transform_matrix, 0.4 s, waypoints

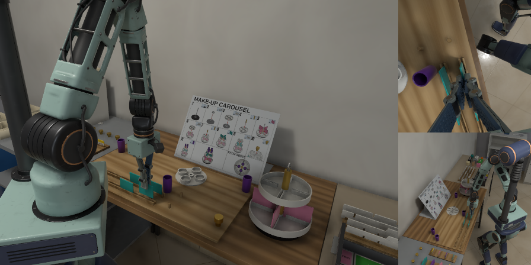R 215 256 86, 0 0 -100, -72 -70 0, 3. Base. Camera 159 -562 639, 25 88 -40, 97 -26 5
matrix: 0.696 -0.718 0.005 0.215 -0.718 -0.696 -0.002 0.256 0.004 -0.002 -1.000 0.086; gripper: 0.003
base: 0.000 0.000 0.000

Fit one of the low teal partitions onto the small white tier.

matrix: 0.696 -0.718 0.003 0.267 -0.718 -0.696 -0.003 0.221 0.004 0.000 -1.000 0.141; gripper: 0.000
